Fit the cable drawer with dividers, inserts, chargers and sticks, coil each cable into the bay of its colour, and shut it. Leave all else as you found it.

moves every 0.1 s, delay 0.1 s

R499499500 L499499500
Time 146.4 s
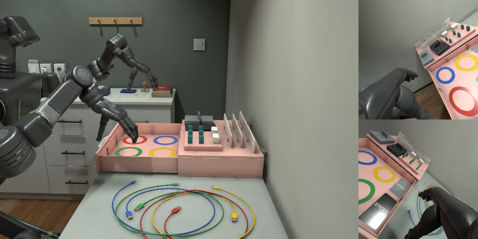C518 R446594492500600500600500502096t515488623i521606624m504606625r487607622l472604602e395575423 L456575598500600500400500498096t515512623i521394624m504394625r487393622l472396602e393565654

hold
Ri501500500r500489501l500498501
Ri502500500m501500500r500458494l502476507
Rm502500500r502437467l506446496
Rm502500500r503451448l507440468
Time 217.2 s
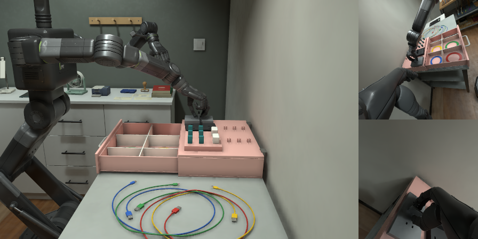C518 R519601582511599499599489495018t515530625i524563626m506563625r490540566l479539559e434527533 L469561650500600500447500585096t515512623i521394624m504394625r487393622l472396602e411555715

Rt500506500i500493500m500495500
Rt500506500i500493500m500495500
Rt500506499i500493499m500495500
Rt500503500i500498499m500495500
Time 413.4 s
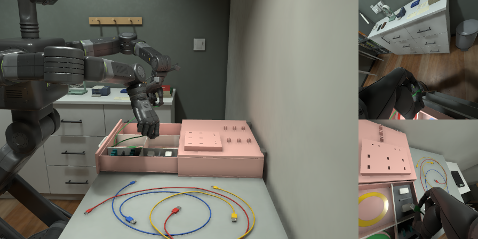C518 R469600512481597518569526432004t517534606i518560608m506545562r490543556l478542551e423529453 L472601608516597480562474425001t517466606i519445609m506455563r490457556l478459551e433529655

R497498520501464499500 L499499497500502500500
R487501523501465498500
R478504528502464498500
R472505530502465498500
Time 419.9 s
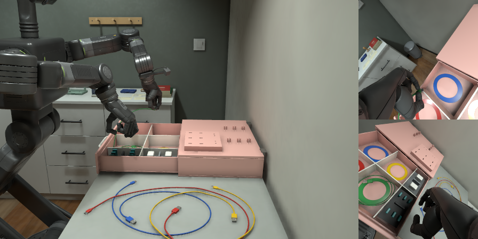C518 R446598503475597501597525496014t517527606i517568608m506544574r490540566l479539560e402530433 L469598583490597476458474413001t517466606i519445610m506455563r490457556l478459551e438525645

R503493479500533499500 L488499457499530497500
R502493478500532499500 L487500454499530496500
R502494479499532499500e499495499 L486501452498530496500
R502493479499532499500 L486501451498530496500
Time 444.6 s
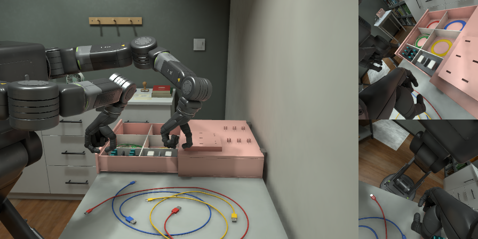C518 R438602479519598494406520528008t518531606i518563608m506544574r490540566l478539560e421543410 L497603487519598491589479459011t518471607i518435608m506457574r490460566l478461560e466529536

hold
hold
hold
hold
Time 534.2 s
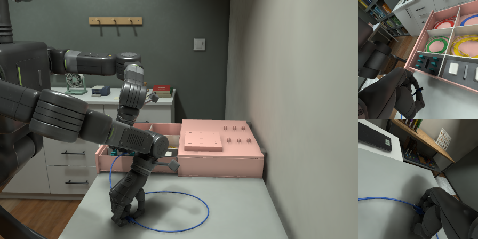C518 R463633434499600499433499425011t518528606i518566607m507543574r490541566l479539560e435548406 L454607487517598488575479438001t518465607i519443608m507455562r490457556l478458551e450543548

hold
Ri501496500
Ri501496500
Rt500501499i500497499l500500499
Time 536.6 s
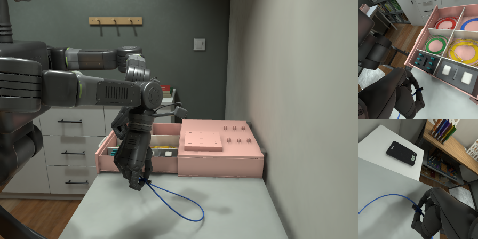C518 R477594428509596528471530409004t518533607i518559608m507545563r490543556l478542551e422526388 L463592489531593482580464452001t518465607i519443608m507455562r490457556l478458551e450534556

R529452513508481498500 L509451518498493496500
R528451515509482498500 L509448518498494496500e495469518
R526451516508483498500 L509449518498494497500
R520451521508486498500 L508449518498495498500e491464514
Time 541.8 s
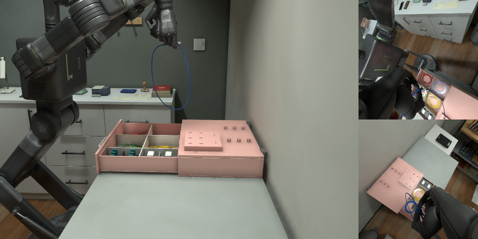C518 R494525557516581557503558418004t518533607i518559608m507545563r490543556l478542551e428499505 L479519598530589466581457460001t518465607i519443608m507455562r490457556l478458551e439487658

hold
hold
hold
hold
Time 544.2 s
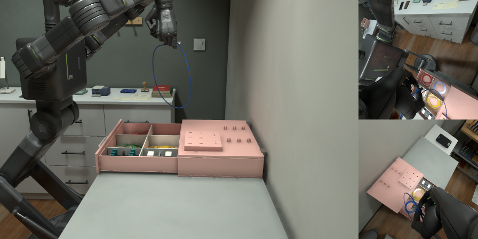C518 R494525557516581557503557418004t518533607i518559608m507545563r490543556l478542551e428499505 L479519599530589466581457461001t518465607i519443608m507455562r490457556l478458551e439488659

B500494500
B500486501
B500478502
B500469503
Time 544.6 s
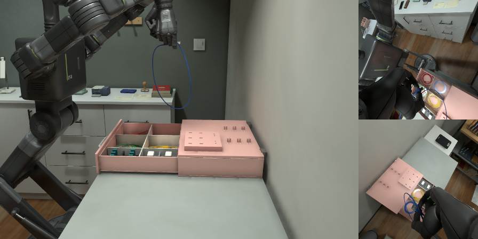C518 R493525555515581557503557418004t518533607i518559608m507545563r490543556l478542551e428499503 L479519597531589466581457461001t518465607i519443608m507455562r490457556l478458551e439488656

B499462504
B499455504
B500449505
B500444505
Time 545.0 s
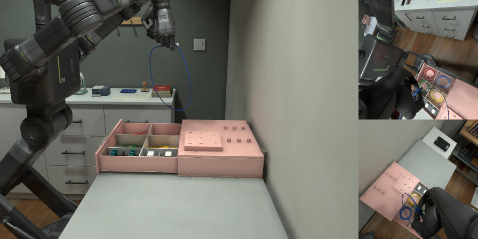C518 R491525539515581557504557418004t518533607i518559608m507545563r490543556l478542551e426499488 L476519580531589466582457462001t518465607i519443608m507455562r490457556l478458551e436487642

B499440506
B499436506
B500435506
B500434506
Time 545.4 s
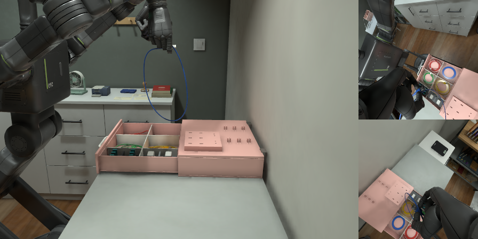C518 R489525515514581557505557418004t518533607i518559608m507545563r490543556l478542551e425499464 L473519556531589467582457463001t518465607i519443608m507455562r490457556l478458551e432488618

B500435506
B499436506
R499499501 B499439506
B499442505
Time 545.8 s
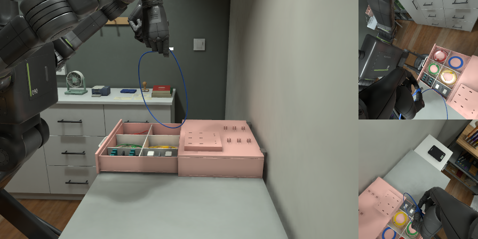C518 R487525486513581558507557418004t518533607i518559608m507545563r490543556l478542551e424499431 L470519527532589468583457465001t518465607i519443608m507455562r490457556l478458551e427488585

B500447505
B500453504
B500460504
B500467503
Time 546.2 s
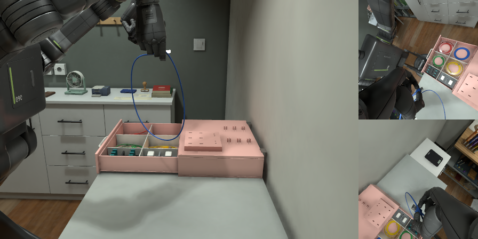C518 R486525467512580558508558419004t518533607i518559608m507545563r490543556l478542551e424499412 L469519507533589468584457466001t518465607i519443608m507455562r490457556l478458551e425488566

B500474503
B500482502
B499491501
hold
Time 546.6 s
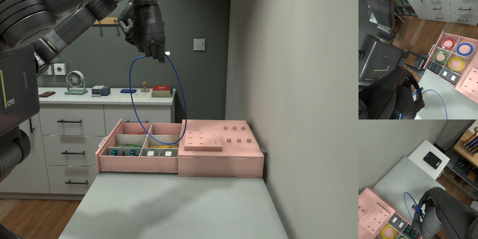C518 R486525460512580558509558419004t518533607i518559608m507545563r490543556l478542551e424499405 L468519500533589469584457466001t518465607i519443608m507455562r490457556l478458551e424488559

Lt500490494
hold
hold
hold
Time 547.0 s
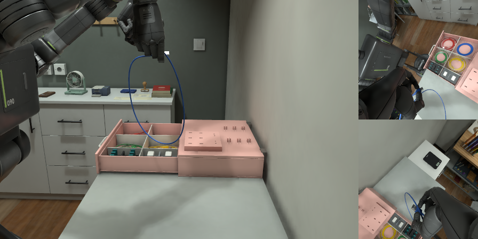C518 R485525461512581558509557418004t518533607i518559608m507545563r490543556l478542551e423499404 L468519501533589468584457466001t518465606i519443608m507455562r490457556l478458551e424488558

hold
hold
hold
hold
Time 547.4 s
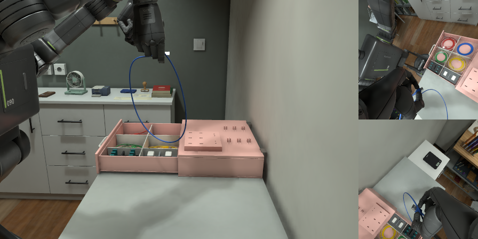C518 R485525460512581558509557419004t518533607i518559608m507545563r490543556l478542551e423499404 L468519500533589468584457466001t518465606i519443608m507455562r490457556l478458551e424488558

hold
hold
hold
hold
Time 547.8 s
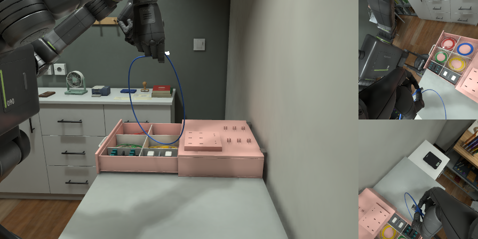C518 R485525460512581558509557419004t518533607i518559608m507545563r490543556l478542551e423499404 L468519500533589468584457466001t518465606i519443608m507455562r490457556l478458551e424488558

hold
R503505498 L500505499
R507513496499501501500 L501512497501500499500
R515526493497502502500 L503523494503500499500
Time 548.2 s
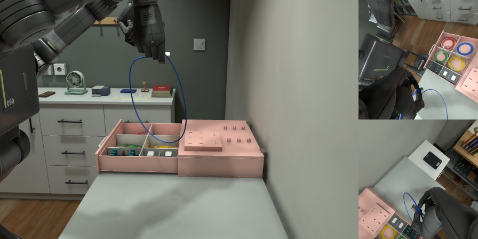C518 R486526460512581558509557418004t518533607i518559608m507545563r490543556l478542551e424499404 L468521500533589468584457466001t518465606i519443608m507455562r490457556l478458551e424488558

R521534492496502503500 L505530492503500499500
R525542490496503504500 L507537491504501499500
R526545488496504504500 L507539491504501499500
R521546489495506504500 L503541489504501498500
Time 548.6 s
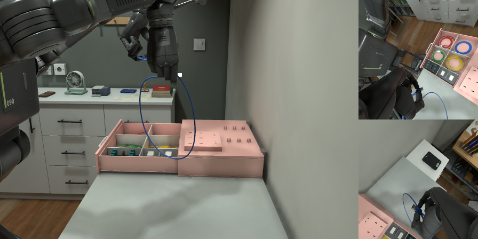C518 R495541456509584554503554416004t518533607i518559608m507545563r490543556l478542551e428505406 L471533497534590472583458464001t518465606i519443608m507455562r490457556l478458551e427491557

R513547489494509503500 L497542488504501498500
R500548491493514503500 L488542486503503499500e507509495
R489550491493519504500 L481543485503504499500
R482551492492522504500 L476544483502505499500
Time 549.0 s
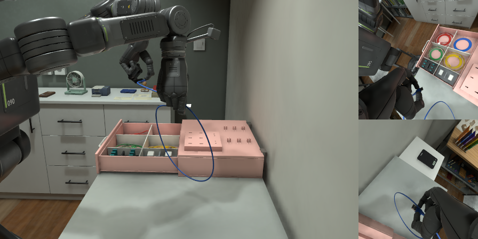C518 R499560452512589545488546412004t518533607i518559608m507545563r490543556l478542551e432513408 L469550492535591476581458459001t518465606i519443608m507455562r490457556l478458551e431496555

R479552492492524505500 L474545482503505499500
R478552493492525506500 L473544482502505500500
R478551494493526507500 L474543482502504500500
R478549497493527507500 L474540483501504500500
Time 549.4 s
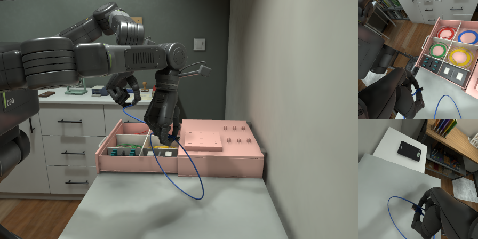C518 R492581448518594530456535417004t518533607i518559608m507545563r490543556l478542551e433522407 L459568485534591477578459453001t518465606i519443608m507455562r490457556l478458551e434500551

R477549500492528507500 L474540482501504499500
R477547502492528508500 L475537483500504500500e506510481
R477547503493529508500e505528514 L475536482500504500500e506512479
R478545503494529509500 L476534483500504500500
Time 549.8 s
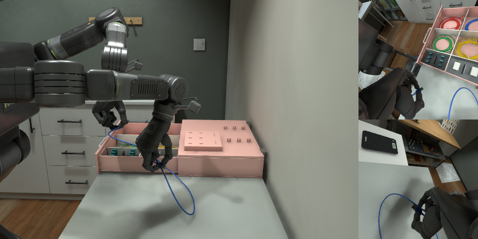C518 R483601447516598514425521437004t518533607i518559608m507545563r490543556l478542551e436532410 L450584478534591477575459448001t518465606i519443608m507455562r490457556l478458551e437505545

R480544503495528509500 L476533483500504500500
R482543503496525509500 L479530486500504500500
R485539503497520508500 L483525488500503500500
R489533503498514507500 L487519491500502500500
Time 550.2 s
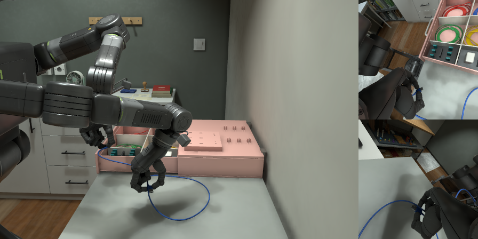C518 R475619448507600503406507467004t518533607i518559608m507545563r490543556l478542551e437544415 L441597472532591475572459444001t518465606i519443608m507455562r490457556l478458551e439511536

R493527503498509505500 L490513493499502500500
R496522502499505503500 L494509497
R498517501 L496506498
R499512500500501500500 L498503499
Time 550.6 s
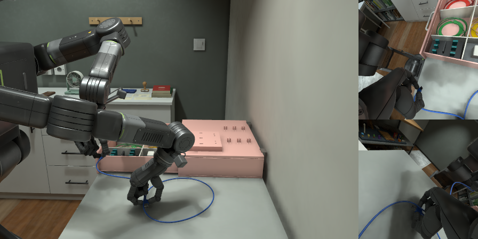C518 R473630449500600500402500479004t518533607i518559608m507545563r490543556l478542551e436554420 L438603469532591474571459443001t518465606i519443608m507455562r490457556l478458551e440514532

R499508501 L498502499
hold
hold
R499499500
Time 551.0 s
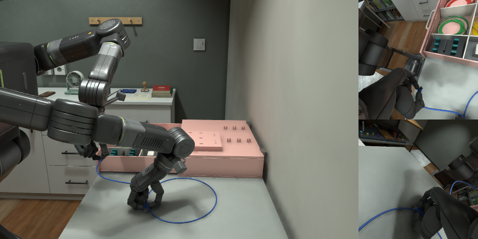C518 R473633449500600500402500479004t518533607i518559608m507545563r490543556l478542551e436556422 L438604469532591474571459443001t518465606i519443608m507455562r490457556l478458551e440515531

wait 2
Rt501517491i503485490m500500501l500500501
Rt500506497i501497496m500499505r500499502l501499503
Rt498492500i498512499m500501507r500498505l501498507
Rt499485500i497517500m500501507r500498509l500498505
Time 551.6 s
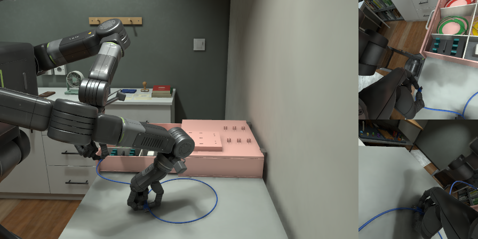C518 R473633449500600500402501479006t518532606i518562607m507544568r490541559l479540554e436556422 L438604469532591474571459443001t518465606i519443608m507455562r490457556l478458551e440515531

Rt497483501i497517501m500500506
Rt499491500i499508500l500500502
Ri500504500m500499503r500500502
Ri500501500l501500502
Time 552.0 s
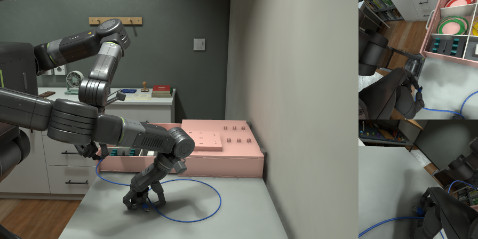C518 R473633449500600500402501479029t516517607i516578607m507544574r490540566l478539559e436556422 L438604469532591474571459443001t518465606i519443608m507455562r490457556l478458551e440515531

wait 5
Ri499499501
hold
hold
R499496501
R498489501
R497479503
R496470505i500500499
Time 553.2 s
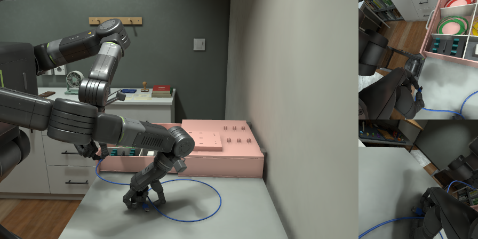C518 R472632449500600500402500479028t516517607i516577608m507544575r490540566l479539559e436555421 L438604469532591474571459443001t518465606i519443608m507455562r490457556l478458551e440515531

R497470508
R499476508
R500485506
R500493504 L500499501
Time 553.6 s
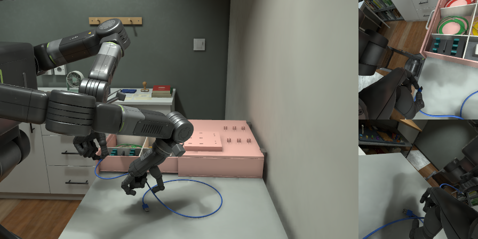C518 R472621451501600500402501479028t516517607i516577607m507544575r490540566l479539559e437549418 L438604469532591474571459443001t518465606i519443608m507455562r490457556l478458551e440515531

hold
hold
hold
R497499496
R495500491
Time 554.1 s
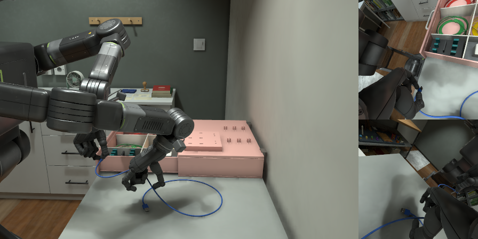C518 R472620452500600500402501479028t516517607i516577607m507544575r490540566l479539559e437549418 L438604469532591474571459443001t518465606i519443608m507455562r490457556l478458551e440515531

R493500484
R492501478
R490501474500500501500
R489501472
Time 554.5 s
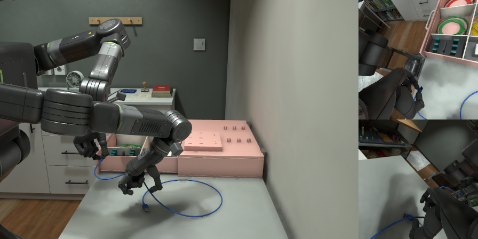C518 R470620445501600500402501479028t516517607i516577607m507544575r490540566l479539559e435548410 L438604469532591474571459443001t518465606i519443608m507455562r490457556l478458551e440515531

R489501473
R491501475499500500500
R492501481
R494500487
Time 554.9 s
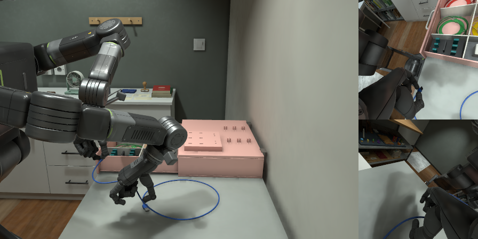C518 R466621436500600500402500479028t516517607i516577607m507544575r490540566l479539559e433547402 L438604469532591474571459443001t518465606i519443608m507455562r490457556l478458551e440515531

R497499494
hold
hold
hold
